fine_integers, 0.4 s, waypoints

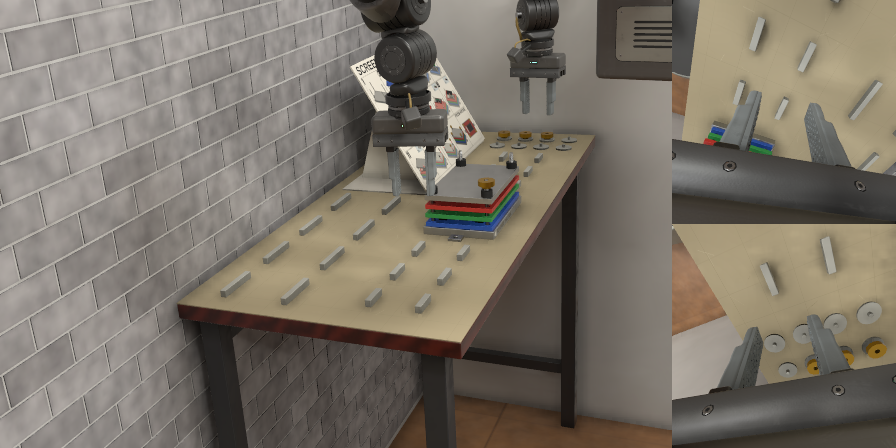R 472 -426 110, 0 1 -100, 100 4 0, 45. L 400 235 142, 0 0 -100, 94 35 0, 44. Base. Camera -280 1343 569, 57 -75 -35, -81 -58 -9
47200,-42595,11008,-21689,-22627,-41,4466,40039,23463,14181,17928,25786,-35,4363,0,0,0

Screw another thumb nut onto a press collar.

50176,-55652,4080,-21710,-22654,10,4466,40039,23458,14189,17930,25791,-33,4363,-1,0,0
